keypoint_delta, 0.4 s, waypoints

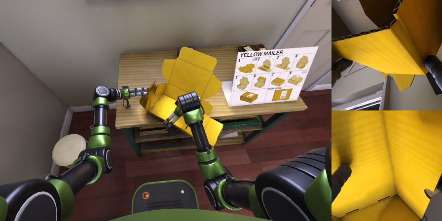R 36 722 380, -42 91 -5, -55 -30 -78, 96, tips 0 -55 146, 12 58 147, -12 58 147. L -101 666 520, 100 -7 6, 2 81 59, 99, tips 0 58 145, 12 -63 146, -12 -52 147. Base. Head -5 59. Camera 759, 0 86 51, 100 0 0

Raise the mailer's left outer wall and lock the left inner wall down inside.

R500508502501503500494491488t500492499i500499500m500500500 L508494457498489502502507520t500497501i500505501m500499500 B500500500
